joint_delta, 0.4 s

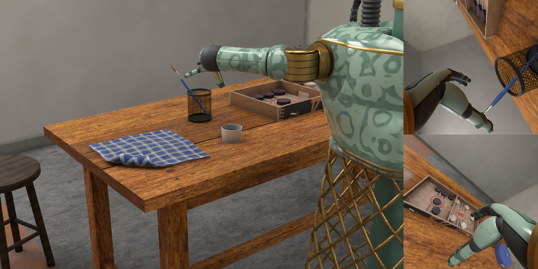R joints 154 64 68 109 97 93 -129, 369 -261 325, 0 0 -100, 98 -17 -1, 81, tips 13 -10 103, 18 89 104, 3 90 105. L joints 89 37 80 77 -163 -34 16, 629 195 171, 74 48 -47, -60 79 -12, 81, tips 12 11 103, 18 -88 104, 3 -89 105. Torso joints 580. Camera -924 923 580, 84 -41 -35, -44 -90 -2

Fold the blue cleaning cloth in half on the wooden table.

L491574515583511452547467t500479501i500520501m500520500
